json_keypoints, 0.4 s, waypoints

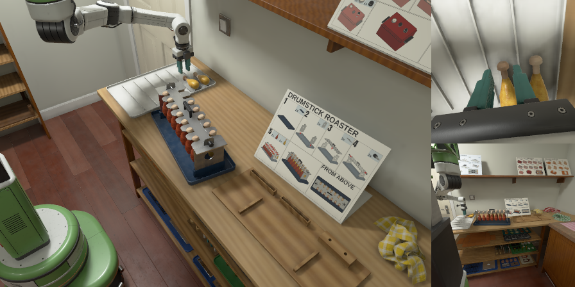R 885 97 967, 0 0 -100, 100 -5 0, 33. Base. Camera 31 -1208 1905, 46 57 -68, 78 -63 0
{"arm": {"points": [885.5, 96.4, 1087.3, 859.0, 98.2, 967.3, 911.9, 95.3, 967.3]}, "base": [0.0, 0.0, 0.000]}

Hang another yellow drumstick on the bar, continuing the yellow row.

{"arm": {"points": [884.8, 94.9, 1039.1, 858.2, 96.7, 919.1, 911.2, 93.9, 919.1]}, "base": [0.0, 0.1, 0.000]}
